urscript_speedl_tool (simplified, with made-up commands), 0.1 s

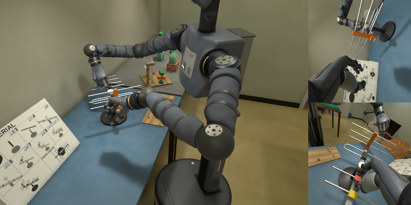R -261 607 1088, 21 97 10, 34 2 -94, 13, tips 15 32 125, 24 59 126, 6 60 125, -10 43 56, -22 42 51. L -179 556 720, -60 78 -21, 51 17 -84, 28, tips 15 -25 124, 24 -68 126, 6 -68 125, -10 -40 66, -21 -39 59. Camera 792, 0 55 84, 100 0 0

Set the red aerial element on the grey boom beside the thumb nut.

right: speedl(in_tool([0.008, 0.001, -0.033, -0.05, 0.03, -0.01]), a=5)
right: rq_move(210)
right: set_thumb([0.002, -0.015, 0.002])
right: set_index([0.001, 0.014, 0.001])
right: set_middle([0.000, 0.017, 0.001])
right: set_ring([0.000, 0.000, 0.000])
right: set_little([0.000, 0.000, 0.000])
left: speedl(in_tool([0.000, 0.000, 0.000, 0.00, 0.00, 0.00]), a=5)
left: rq_move(182)
left: set_thumb([0.000, 0.000, 0.000])
left: set_index([0.000, 0.000, 0.000])
left: set_middle([0.000, 0.000, 0.000])
left: set_ring([0.000, 0.000, 0.000])
left: set_little([0.000, 0.000, 0.000])
